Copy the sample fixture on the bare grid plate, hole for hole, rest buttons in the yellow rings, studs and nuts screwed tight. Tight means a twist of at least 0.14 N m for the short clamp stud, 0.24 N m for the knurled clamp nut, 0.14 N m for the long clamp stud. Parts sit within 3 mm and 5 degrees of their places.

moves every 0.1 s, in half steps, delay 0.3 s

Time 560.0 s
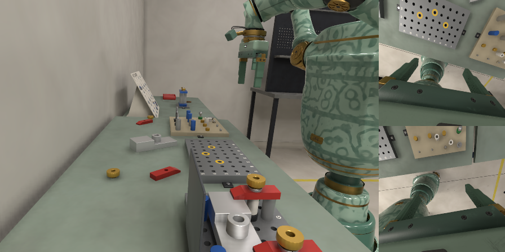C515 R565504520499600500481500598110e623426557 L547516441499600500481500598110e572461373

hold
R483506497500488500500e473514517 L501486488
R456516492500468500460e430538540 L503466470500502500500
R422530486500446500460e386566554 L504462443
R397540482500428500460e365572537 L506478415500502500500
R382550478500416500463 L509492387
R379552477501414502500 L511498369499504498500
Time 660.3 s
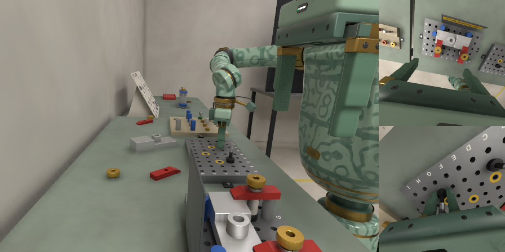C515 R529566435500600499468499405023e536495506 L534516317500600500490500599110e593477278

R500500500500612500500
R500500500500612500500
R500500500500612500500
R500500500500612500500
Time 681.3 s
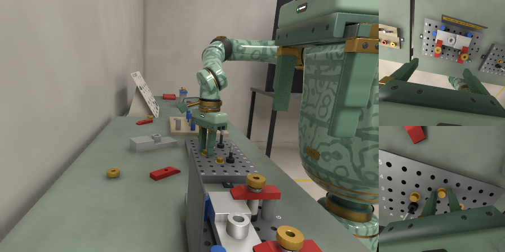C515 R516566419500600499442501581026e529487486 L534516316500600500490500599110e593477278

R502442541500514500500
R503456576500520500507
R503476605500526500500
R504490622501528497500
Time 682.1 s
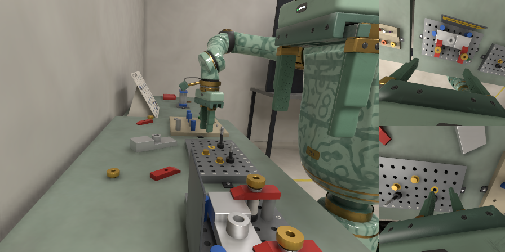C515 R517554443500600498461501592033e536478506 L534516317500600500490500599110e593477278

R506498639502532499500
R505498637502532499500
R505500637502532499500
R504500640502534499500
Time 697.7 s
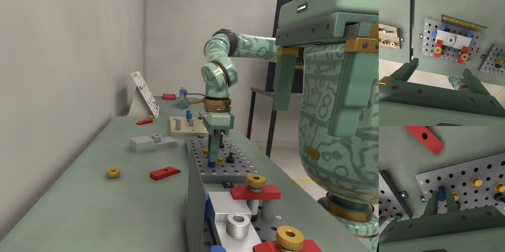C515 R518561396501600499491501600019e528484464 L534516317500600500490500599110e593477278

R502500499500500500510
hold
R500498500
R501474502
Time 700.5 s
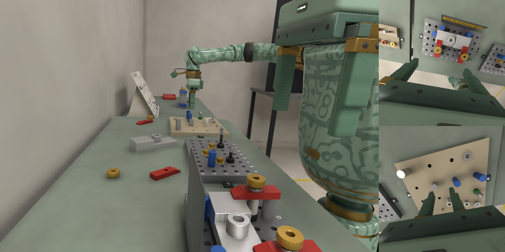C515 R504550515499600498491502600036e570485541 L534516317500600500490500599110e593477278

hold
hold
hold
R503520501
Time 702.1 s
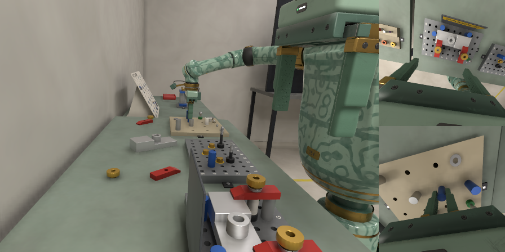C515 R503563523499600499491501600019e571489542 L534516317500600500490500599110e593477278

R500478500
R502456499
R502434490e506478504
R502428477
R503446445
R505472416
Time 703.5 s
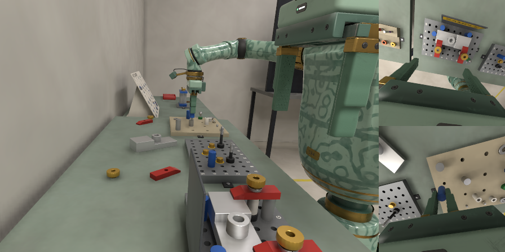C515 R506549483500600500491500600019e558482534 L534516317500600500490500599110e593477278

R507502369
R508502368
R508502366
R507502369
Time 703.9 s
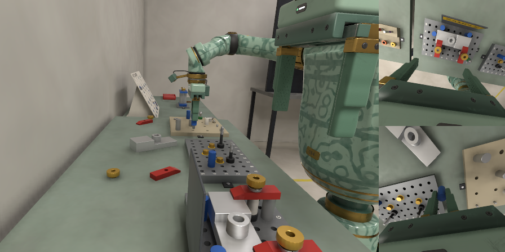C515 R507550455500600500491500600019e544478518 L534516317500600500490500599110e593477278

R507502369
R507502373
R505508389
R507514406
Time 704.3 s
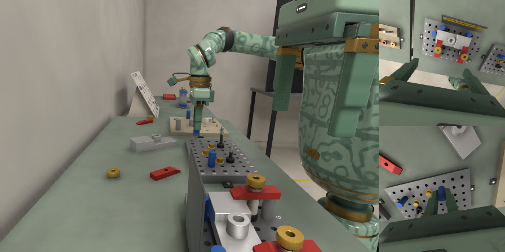C515 R509551428501600500491500600019e533477496 L534516317500600500490500599110e593477278

R504524438
R501528464
R499520487
hold
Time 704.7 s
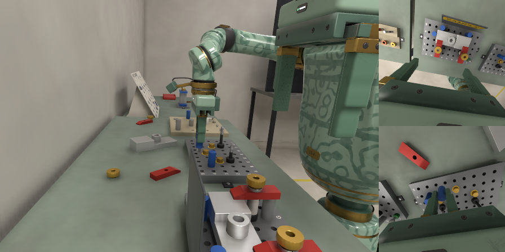C515 R510553406501600500491500600019e528479475 L534516316500600500490500599110e593477278

R500500500
hold
hold
R501500502
R501502502
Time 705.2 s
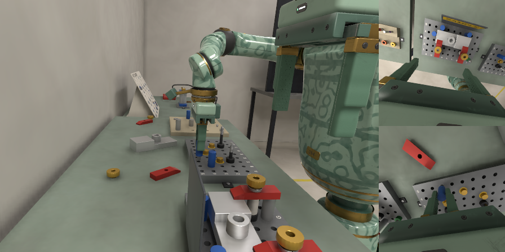C515 R510557403500600499491501600019e528482470 L534516317500600500490500599110e593477278

R501506502
R501508502
R501508502
R500508500
R500510500
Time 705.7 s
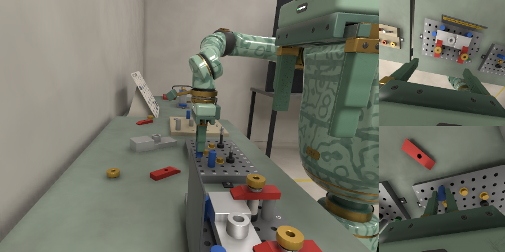C515 R510558403501600499491501600019e528482470 L534516316500600500490500599110e593477278

R502510499
R502510499
R502510499
hold
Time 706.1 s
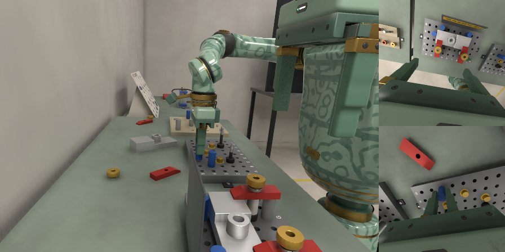C515 R510560403501600499491501600019e528484470 L534516317500600500490500599110e593477278

hold
hold
R500498500
hold
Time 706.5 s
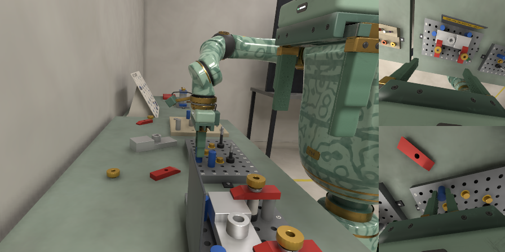C515 R510561403500600499491501600019e528485470 L534516317500600500490500599110e593477278

hold
hold
R500500500500500500510
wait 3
R503488501
R501460502
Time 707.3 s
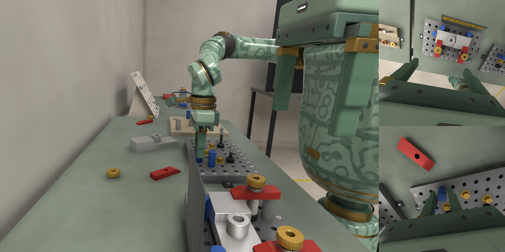C515 R510561403501600499491501600029e528485470 L534516316500600500490500599110e593477278

R501436506
R499422521
R498430543500500500507
R495458573
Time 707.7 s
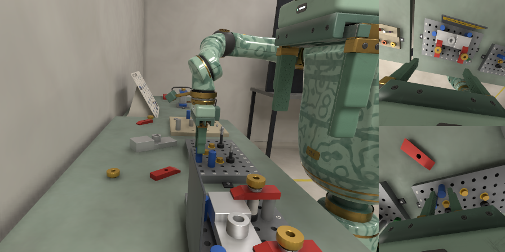C515 R510556403501600499491501600029e528483470 L534516316500600500490500599110e593477278

R493486598
R494500618
R492504630
R493504636
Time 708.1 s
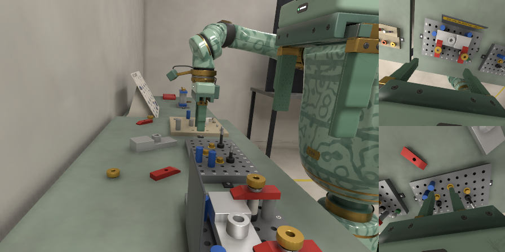C515 R509545414500600499491501600036e529474480 L534516316500600500490500599110e593477278

R493506636
R493506636
R493506636
R493506636
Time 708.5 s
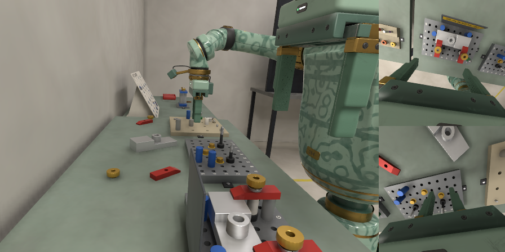C515 R508545441500600498491502600036e535475503 L534516317500600500490500599110e593477278

R494506638
R494506638
R493506636
R493506636
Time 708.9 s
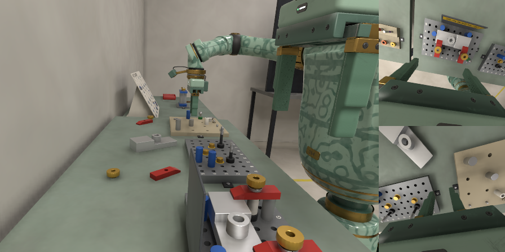C515 R506546469500600498491502600036e548478523 L534516317500600500490500599110e593477278

R493506636
R494506633
R494506633
R493504631
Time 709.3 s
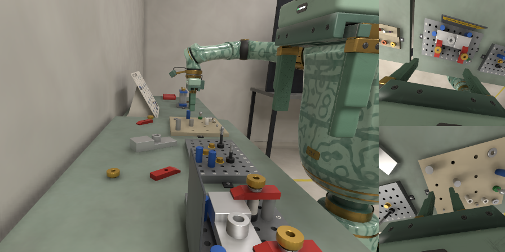C515 R504548497499600498491502600036e562483536 L534516317500600500490500599110e593477278

R492506623
R494512609
R496518586
R498528556
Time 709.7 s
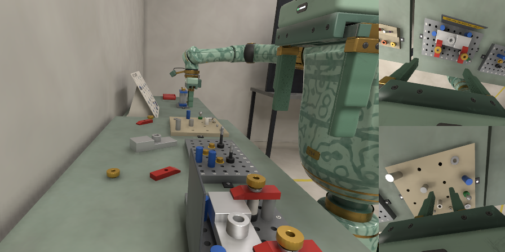C515 R503549524499600498491502600036e572486542 L534516317500600500490500599110e593477278

R498530529
R499518512
hold
hold
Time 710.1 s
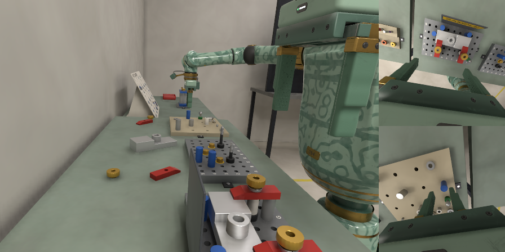C515 R502553540499600499491501600036e573488543 L534516317500600500490500599110e593477278

R502520499e497500499
R500540500e494502496
R500540500
R500528500
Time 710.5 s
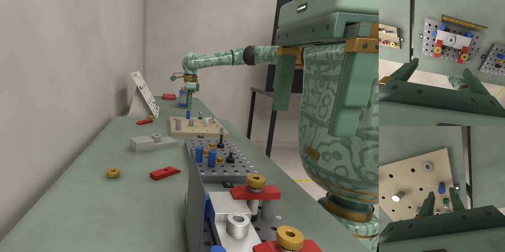C515 R502555541499600499491501600036e573488543 L534516317500600500490500599110e593477278

R502514499
hold
hold
R501498502500500500464
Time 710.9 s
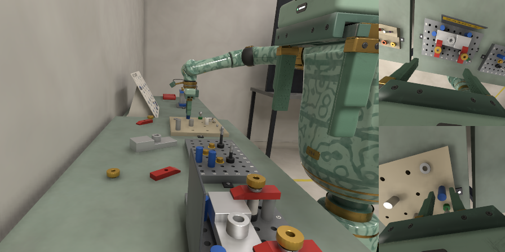C515 R501563541499600499491501600036e572489542 L534516317500600500490500599110e593477278

hold
hold
hold
hold
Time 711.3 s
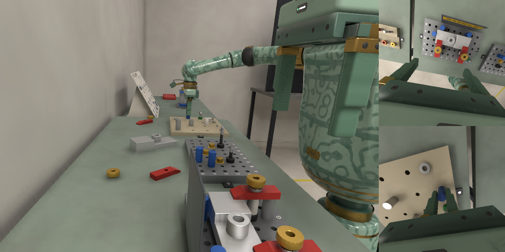C515 R501563541499600499491501600019e572489542 L534516317500600500490500599110e593477278

hold
R500478500
R501456497
R501434488
R503428474
R503446445
R504474414
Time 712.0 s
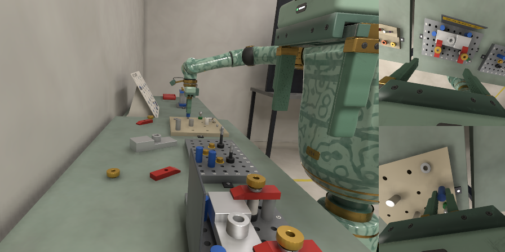C515 R501559541499600499491501600019e572488542 L534516317500600500490500599110e593477278

R505492389
R507500375e474488488
R508502368
R507504364
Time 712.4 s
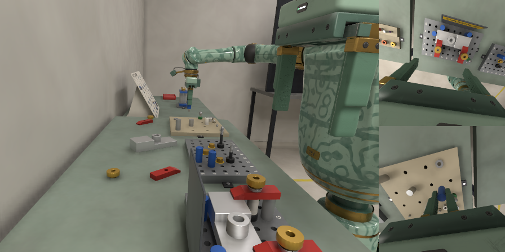C515 R502548530499600499491501600019e573486543 L534516317500600500490500599110e593477278

R507504364
R508504366
R508504366
R509504363
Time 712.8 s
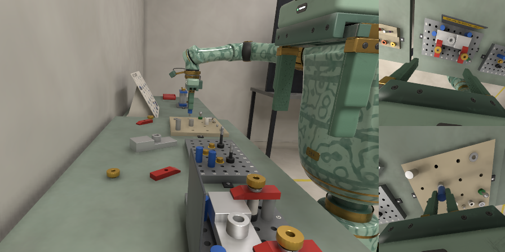C515 R503549503499600500491500600019e566484539 L534516317500600500490500599110e593477278

R508504366
R508504366e431486420
R507502369e438482414
R507502373
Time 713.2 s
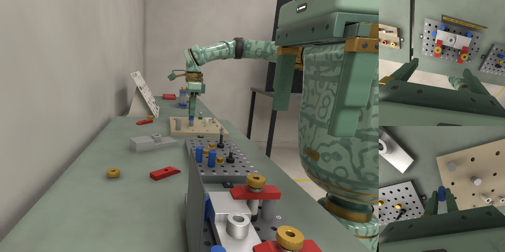C515 R505550475500600500491500600019e552482528 L534516317500600500490500599110e593477278

R506508387
R506516404
R505526436
R503530465
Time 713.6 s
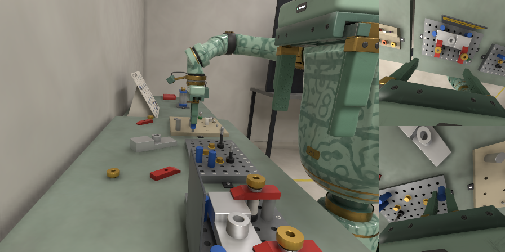C515 R506551448500600500491500600019e538479510 L534516316500600500490500599110e593476278

R502522486
hold
hold
hold
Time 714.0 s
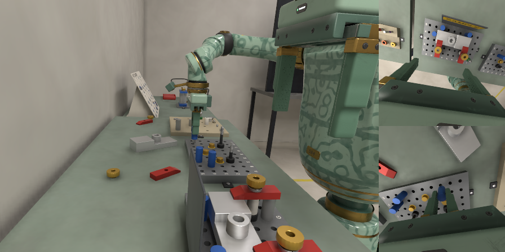C515 R507556433501600499491501600019e533481498 L534516316500600500490500599110e593477278

hold
hold
R501498502
hold
R501498502
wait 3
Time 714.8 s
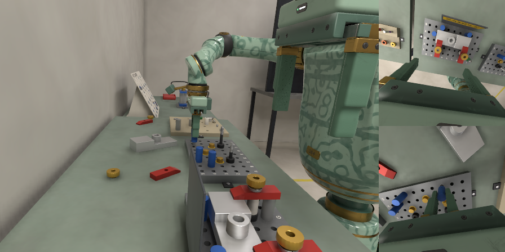C515 R507557433500600499491501600019e532482498 L534516317500600500490500599110e593477278

R500500500
R500502500
R500506500
R501508502
R503510501
R503510501
R500510500
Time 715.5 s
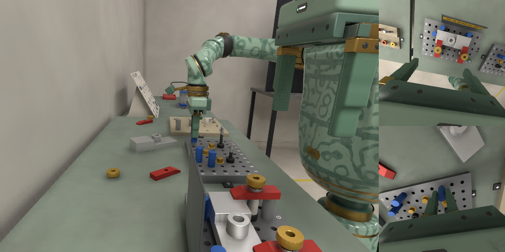C515 R507558433500600499491501600019e532482498 L534516317500600500490500599110e593477278

R500508500
R502508499
R503510501
hold
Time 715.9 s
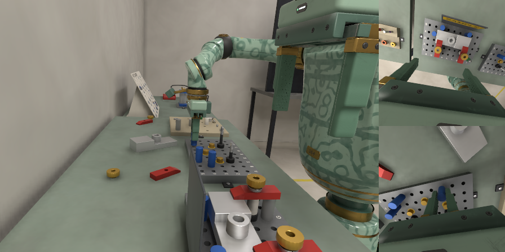C515 R507560433500600499491501600019e532484497 L534516317500600500490500599110e593477278

hold
R501504502500500500500
hold
R500498500
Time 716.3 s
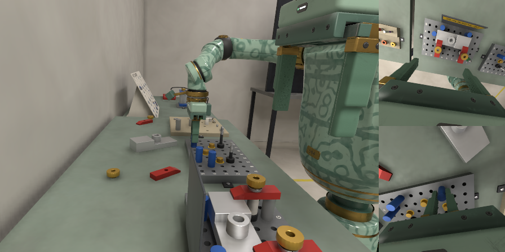C515 R507561433500600499491501600019e532485497 L534516316500600500490500599110e593477278

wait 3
R503500501500500500510
hold
hold
R500498500
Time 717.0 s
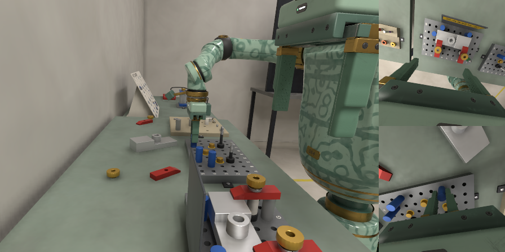C515 R507561433500600499491501600019e532485497 L534516317500600500490500599110e593477278

R500496500
R500476500
R501448502
R502428514
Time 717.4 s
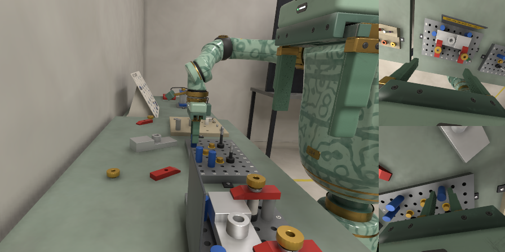C515 R507561433500600499491501600029e532485497 L534516317500600500490500599110e593477278

R503422530500500500509
R505442557
R509474584
R512496609
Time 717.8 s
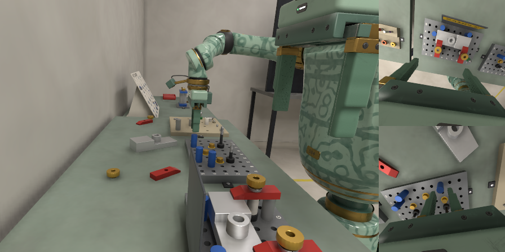C515 R507550435500600499491501600029e533479499 L534516316500600500490500599110e593477278

R513504626
R514506633
R515508635
R515508635
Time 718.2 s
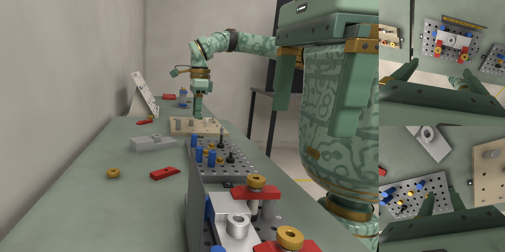C515 R509545454500600498491502600038e541476514 L534516317500600500490500599110e593477278

R513508635
R513508635
R514508637
R515508635
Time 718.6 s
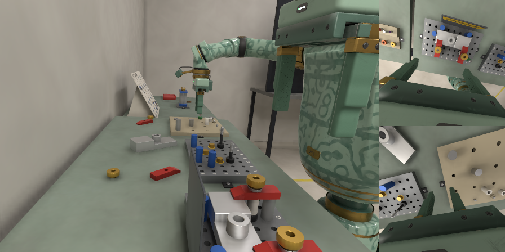C515 R511547481499600498491502600038e558480533 L534516317500600500490500599110e593477278

R515508635
R514508633
R513508631
R511510617
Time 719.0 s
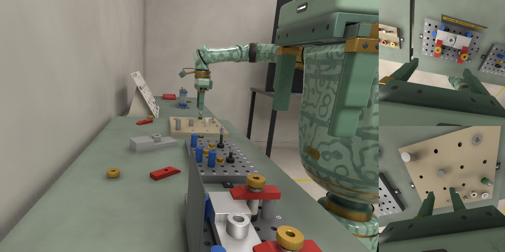C515 R514548509499600498491502600038e575485544 L534516317500600500490500599110e593477278

R509514600
R506524570
R504534540
R501526517
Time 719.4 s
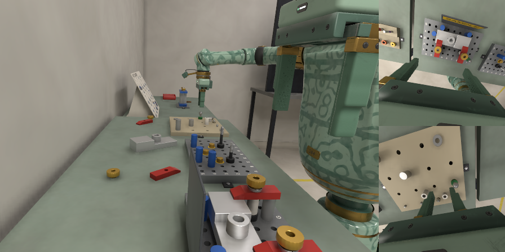C515 R516550534499600498491502600038e587488548 L534516317500600500490500599110e593477278

hold
hold
hold
hold
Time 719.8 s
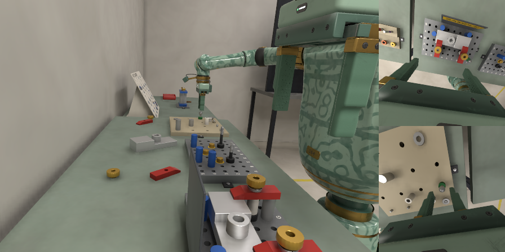C515 R517556542499600499491501600038e588489548 L534516317500600500490500599110e593477278

hold
hold
R501500497
hold
R500500500
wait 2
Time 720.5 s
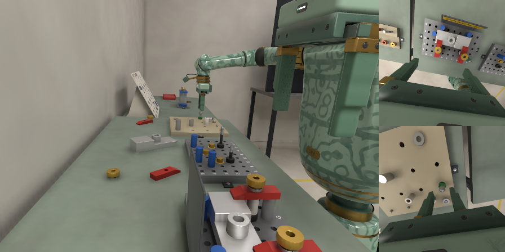C515 R517556542499600499491501600038e588489548 L534516317500600500490500599110e593477278

R500518500
R501536502
R501546502
R503544501
R502534499
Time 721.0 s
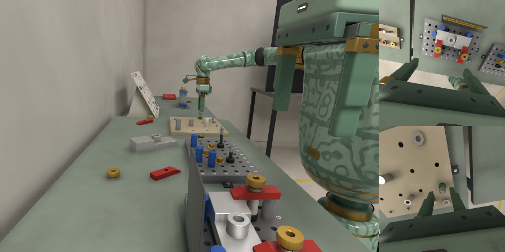C515 R517558542499600499491501600038e588489548 L534516317500600500490500599110e593477278

R502522499
R500510500
hold
hold
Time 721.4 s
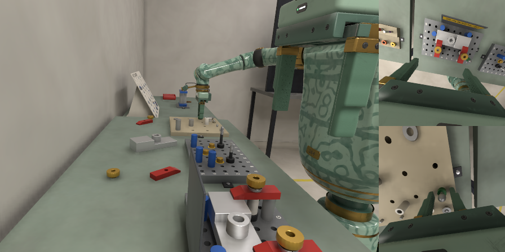C515 R517567542499600499491501600038e586490547 L534516317500600500490500599110e593477278

R502500499500500500462
hold
hold
R500498500
hold
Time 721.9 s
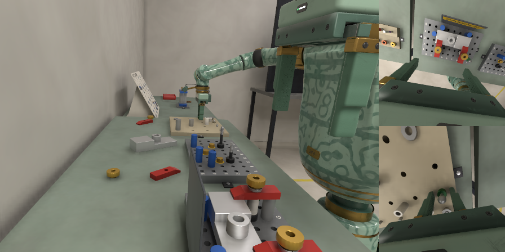C515 R517567542499600499491501600029e586490547 L534516317500600500490500599110e593477278

hold
R500478500
R501456497
R506434489
R507428472
R511446444500500500500
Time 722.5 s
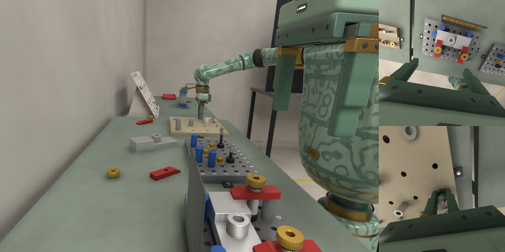C515 R517566542499600499491501600020e586490547 L534516317500600500490500599110e593477278

R517474415
R522492388
R526498373
R528500367e463492493
